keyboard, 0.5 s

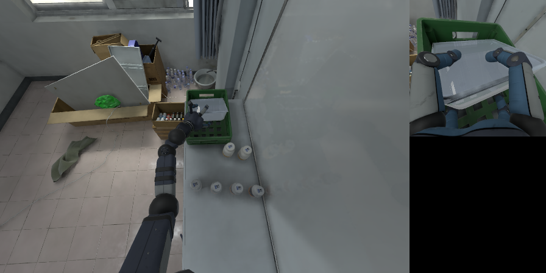R -11 627 423, 40 47 79, 69 40 -60, 91, tips 0 -51 147, 38 -8 145, -5 56 148, -51 4 147. Base. Head 34 66. Camera 1816, 0 91 41, 100 0 0

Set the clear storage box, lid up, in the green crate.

> d3 f2 k1 q1 j3 z12 thumb 0 -7 0 index 10 1 1 middle 1 8 0 ring -8 0 0
